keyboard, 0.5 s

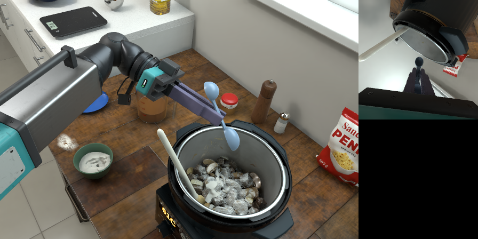R 107 439 447, 84 24 -49, 36 42 83, 15. Camera 767, 4 71 70, 100 -6 0

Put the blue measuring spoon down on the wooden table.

> d6 f4 w67 k39 q19 j8 x15
